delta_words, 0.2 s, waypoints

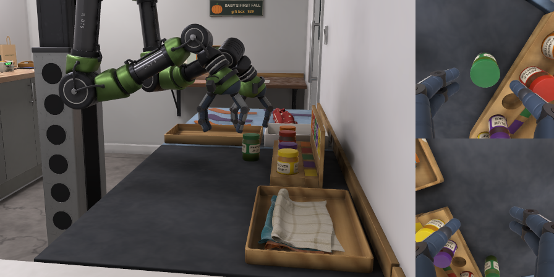R 40 237 1227, 0 100 0, -93 0 36, 72, tips 0 -45 145, 12 44 146, -12 44 147. L 139 280 1493, 0 100 0, 98 0 19, 74, tips 0 46 145, 12 -45 146, -12 -45 147. Base. Camera 399, 0 21 98, 100 0 0

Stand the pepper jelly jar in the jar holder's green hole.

R left 2 near 1 tipaway 0 open 1t500500500i500500500m500500500 L right 0 open 1t500500500i500500500m500500500 B500500500
